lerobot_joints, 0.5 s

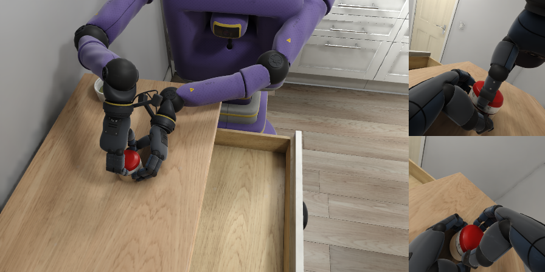R joints 83 27 -59 80 -138 85 -132, 682 -188 941, -1 0 -100, 100 -10 -1, 53, tips 17 5 106, 26 74 106, 7 74 106. L joints 77 -17 -84 51 -7 -60 157, 678 -180 904, 62 -67 -41, -75 -66 -4, 56, tips 17 -2 106, 26 -74 106, 7 -74 106. Torso joints 252. Camera 1070 81 1575, -60 -12 -79, -17 99 -2
{"right_j1.pos": 83.3, "right_j2.pos": 26.6, "right_j3.pos": -58.7, "right_j4.pos": 80.4, "right_j5.pos": -138.2, "right_j6.pos": 85.4, "right_j7.pos": -132.4, "right_grip.pos": 65, "right_thumb_x.pos": 16.7, "right_thumb_y.pos": 5.5, "right_thumb_z.pos": 105.7, "right_index_x.pos": 26.3, "right_index_y.pos": 74.4, "right_index_z.pos": 106.4, "right_middle_x.pos": 7.2, "right_middle_y.pos": 74.4, "right_middle_z.pos": 106.4, "left_j1.pos": 77.2, "left_j2.pos": -17.0, "left_j3.pos": -83.9, "left_j4.pos": 51.3, "left_j5.pos": -7.2, "left_j6.pos": -59.8, "left_j7.pos": 157.5, "left_grip.pos": 68, "left_thumb_x.pos": 16.9, "left_thumb_y.pos": -2.3, "left_thumb_z.pos": 106.0, "left_index_x.pos": 26.3, "left_index_y.pos": -73.7, "left_index_z.pos": 106.4, "left_middle_x.pos": 7.2, "left_middle_y.pos": -73.7, "left_middle_z.pos": 106.4, "t1.pos": 252.1}

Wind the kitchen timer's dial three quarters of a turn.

{"right_j1.pos": 95.5, "right_j2.pos": 15.7, "right_j3.pos": -77.7, "right_j4.pos": 65.0, "right_j5.pos": -136.2, "right_j6.pos": 103.1, "right_j7.pos": -86.5, "right_grip.pos": 47, "right_thumb_x.pos": 17.5, "right_thumb_y.pos": 21.5, "right_thumb_z.pos": 104.7, "right_index_x.pos": 26.3, "right_index_y.pos": 64.4, "right_index_z.pos": 105.4, "right_middle_x.pos": 7.2, "right_middle_y.pos": 68.7, "right_middle_z.pos": 105.6, "left_j1.pos": 77.2, "left_j2.pos": -16.9, "left_j3.pos": -84.0, "left_j4.pos": 51.4, "left_j5.pos": -7.3, "left_j6.pos": -59.8, "left_j7.pos": 157.5, "left_grip.pos": 50, "left_thumb_x.pos": 17.9, "left_thumb_y.pos": -18.8, "left_thumb_z.pos": 105.6, "left_index_x.pos": 26.3, "left_index_y.pos": -60.8, "left_index_z.pos": 104.5, "left_middle_x.pos": 7.2, "left_middle_y.pos": -66.8, "left_middle_z.pos": 105.5, "t1.pos": 252.5}
